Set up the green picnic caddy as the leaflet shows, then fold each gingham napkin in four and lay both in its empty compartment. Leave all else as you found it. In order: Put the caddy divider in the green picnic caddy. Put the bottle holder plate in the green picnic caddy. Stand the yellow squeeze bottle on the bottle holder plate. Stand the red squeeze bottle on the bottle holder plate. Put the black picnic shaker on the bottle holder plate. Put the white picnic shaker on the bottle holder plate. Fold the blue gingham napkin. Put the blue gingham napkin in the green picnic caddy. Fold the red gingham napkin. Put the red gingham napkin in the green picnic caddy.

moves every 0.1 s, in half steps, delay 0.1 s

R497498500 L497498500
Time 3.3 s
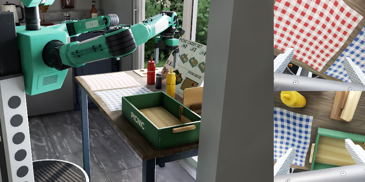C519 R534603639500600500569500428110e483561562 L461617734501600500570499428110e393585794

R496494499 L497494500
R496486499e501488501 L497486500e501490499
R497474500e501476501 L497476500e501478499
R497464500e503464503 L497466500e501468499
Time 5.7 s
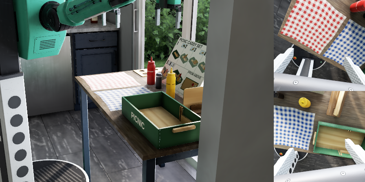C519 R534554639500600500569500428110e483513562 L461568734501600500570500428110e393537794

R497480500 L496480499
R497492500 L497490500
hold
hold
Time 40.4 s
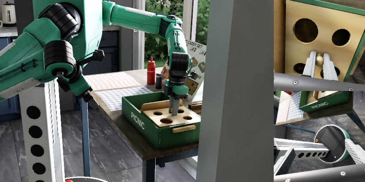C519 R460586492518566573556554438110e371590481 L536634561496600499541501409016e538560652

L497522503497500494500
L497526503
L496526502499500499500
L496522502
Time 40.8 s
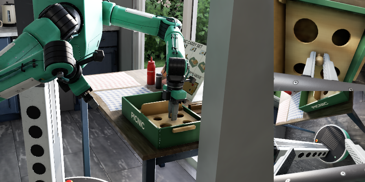C519 R460586492518566573556554438110e371590481 L536640561498600498541499409016e537563653

L497518503
L497510503
hold
hold
L497502503501500499540
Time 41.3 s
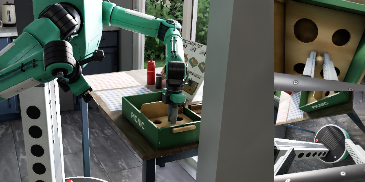C519 R460586492518566573556554438110e371590481 L536642561498600498541499409016e537565652

L499502504501500499540
L497502503500500500540
L499498501499500501534
hold
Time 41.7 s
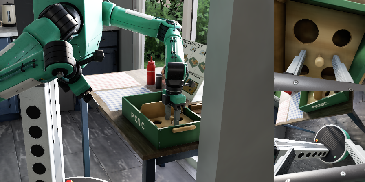C519 R460586492518566573556554438110e371590481 L536643561498600498541499409074e537565652

hold
L499482501
L499456501501500499500e506470497
L500428506501502499500e510452501
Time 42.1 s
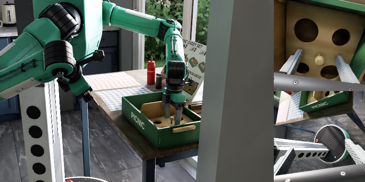C519 R460586492518566573556554438110e371590481 L536639561498600498541499409074e537562653

L499408513501504501500
L497402530501508501500
L498406552500516500500
L497422574500520500500
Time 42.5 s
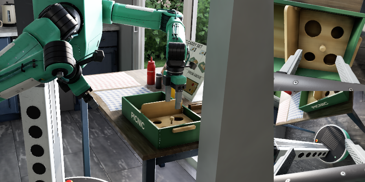C519 R460586492518566573556554438110e371590481 L536619567499600499534500406074e540551660

L497436588501520501500e508458579
L495448596501520501500e504458586
Re501498499 L495456602500520500500
L492468605501520501500
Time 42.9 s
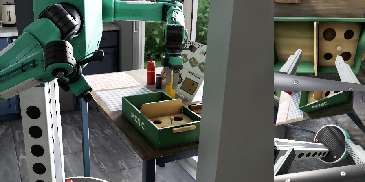C519 R460586492518566573556554438110e371591481 L535606589499600499518499402074e541543679

L494474609501520501500
L494484609501520501500
L495486611500520500500
L495492611500520500500
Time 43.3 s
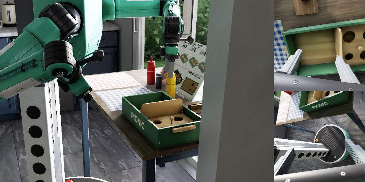C519 R460586492518566573556554438110e371590481 L535603609499600500505500400074e537540702

L494494612500520500500
L495498611501520501500
L497502609501520501500
L495506608500520500500e438498596
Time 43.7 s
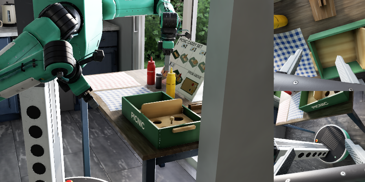C519 R460586492518566573556554438110e371590481 L534603635499600500488500401074e527540725

L495508611500520500500e430498596
L497510612500520500500e424502590
L500514609500520500500
L501520602500520500500
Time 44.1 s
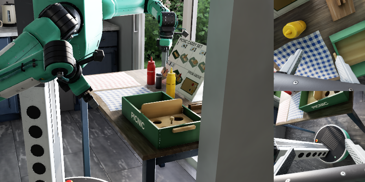C519 R460586493518566573556554438110e371589482 L534606658500600499473499404074e511541745

L502522595500518500500
L504520578500514500500
L503516555500510500500
L504510531503506500500
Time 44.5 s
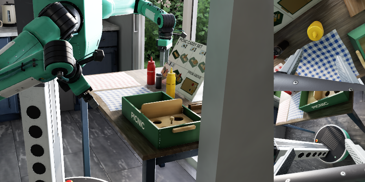C519 R460586493518566573556554438110e371589481 L536610673500600499464499407074e497543756

L502504513
L500500503500500500500
hold
hold
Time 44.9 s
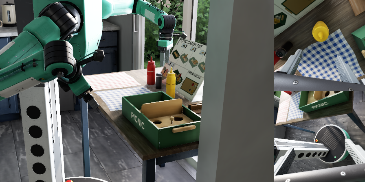C519 R460586493518566573556554438110e371589481 L536610674500600500464500407074e496543756

L518502495
L541510489
L546526486e536502476
L536540490
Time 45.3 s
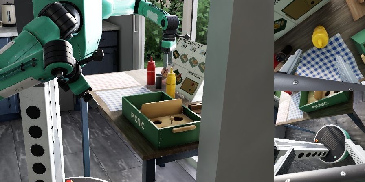C519 R460587493518566573556554437110e371590481 L544615671499600500464500407074e501543753

L520550494
L504554498
L499558501
L497556503
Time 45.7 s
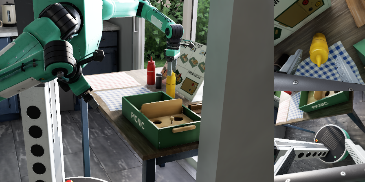C519 R460586493518566573556554438110e371590481 L546625671500600500464500407074e504548750

L499544501
L497532500
L497516500
hold
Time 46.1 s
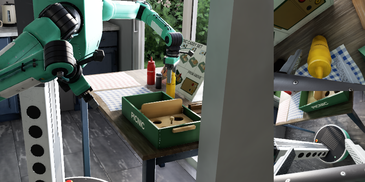C519 R460586493518566573556554438110e371590481 L546633671500600500464500407074e505551750

L499498501
hold
L499498501500500500460
L499498501500500500460
L499498501500500500460
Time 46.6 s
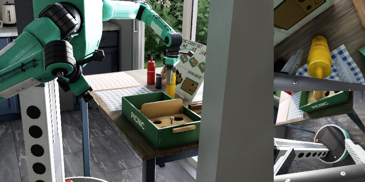C519 R460586493518566573556554438110e371590481 L546633671500600500464500407048e505551750

L499500501500500500460
L499494499500500500490
L498472493500502500490
L496446480500506500490e510474495
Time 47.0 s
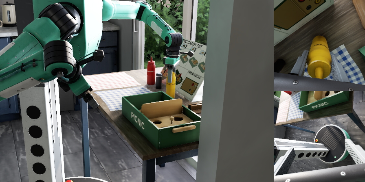C519 R460586493518566573556554438110e371590481 L546631670499600500463500407047e505550750

L494430456501510499500
L492424430501516499500
L493428417500518500500
L491432413499518501500
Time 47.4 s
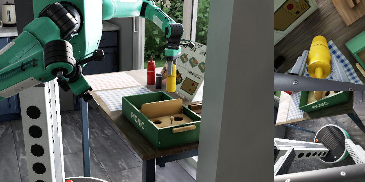C519 R460586492518566573556554438110e371590481 L544614655500600500453500412047e513545743

L490438411500518500500e559474437
L490440408499518499500e557468430
L490444406499518499500
L490450403500520500500
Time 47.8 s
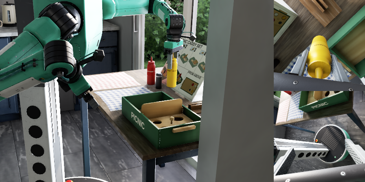C519 R460586493518566573556554438110e371590481 L542602635500600500441500419047e525539728

L489458400500520500500
L489464397500518500500
L488470396499518499500e542482402
L486476394499518499500e537486395
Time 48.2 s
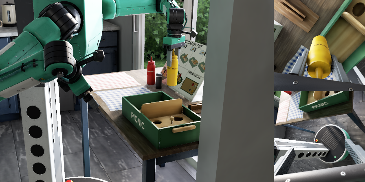C519 R460586492518566573556554438110e371590481 L540596615500600501432500427047e535536707

L485484396499518499500e530490397
L485490396499518501500e525496394
L484498394500518500500e519500392
L482500393499520499500e513504389
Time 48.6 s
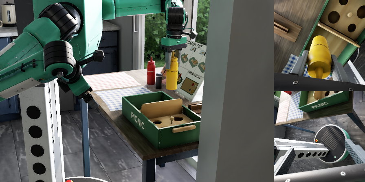C519 R460586492518566573556554438110e371590481 L536594589500600501421500438047e541534684

L481506395499518499500e506506391
L482512396499518499500e501512394
L481516397499518499500e495516394
L480518399499518499500e488514390
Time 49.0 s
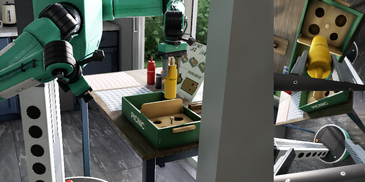C519 R460586492517566573556554438110e371589482 L533597568500600500414500448047e541536661

L481520406499518499500e484516403
L481516414497516500500e481518414
L484512435497512500500e482508431
L489510459500508500500e486508454
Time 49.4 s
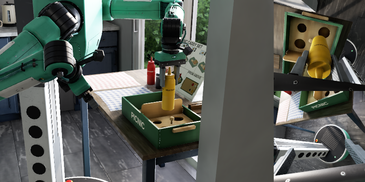C519 R460587492518566573556554438110e371590482 L529601550500600500409500458047e537539643

L495502482
L498498496
L500498503499500499500
hold
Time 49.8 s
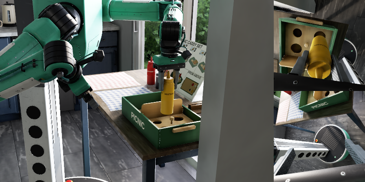C519 R460586492518566573556554438110e371590481 L529602547500600500408500460047e536540640

L497500503
L496522502501500501500
L494546500504500501500
L494560500
